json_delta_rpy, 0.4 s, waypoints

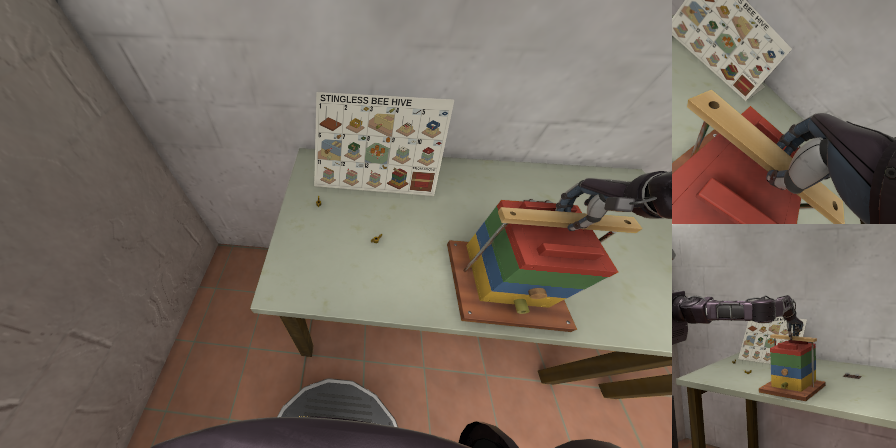R 467 -413 261, 0 0 -100, 100 -2 0, 25, tips 13 20 105, 20 58 106, 5 57 106, -8 35 48, -18 34 44. Base. Camera 125 3 645, 60 5 -80, 8 -100 0

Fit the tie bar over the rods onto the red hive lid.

{"arm": {"position": {"x": -0.9, "y": -0.1, "z": -10.0}, "grip": 0.13, "thumb": {"thumb_x": 1.4, "thumb_y": 9.1, "thumb_z": -2.0}, "index": {"index_x": -0.5, "index_y": -3.9, "index_z": -1.3}, "middle": {"middle_x": 0.2, "middle_y": -5.1, "middle_z": -1.9}, "ring": {"ring_x": -0.1, "ring_y": -0.4, "ring_z": 0.6}, "little": {"little_x": 0.5, "little_y": -0.7, "little_z": 0.6}}, "base": {"forward": -0.1, "left": -0.2, "turn_left": 0.0}}
